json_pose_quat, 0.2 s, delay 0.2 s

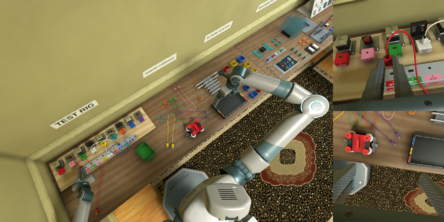R 438 -458 404, 0 0 -100, 0 -100 0, 128. L 672 544 114, 81 2 -59, 0 -100 -4, 16. Base. Camera 245 124 1353, 32 -24 -92, -59 -81 0
{"right": {"position": [0.438, -0.458, 0.404], "rotation": [0.000, 1.000, 0.001, -0.002], "gripper": 0.128}, "left": {"position": [0.672, 0.544, 0.114], "rotation": [0.016, -0.892, 0.008, -0.451], "gripper": 0.016}, "base": [0.000, 0.000, 0.000]}

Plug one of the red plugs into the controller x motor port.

{"right": {"position": [0.438, -0.459, 0.404]}, "left": {"position": [0.678, 0.543, 0.071], "rotation": [-0.002, -0.884, 0.000, -0.468], "gripper": 0.000}}
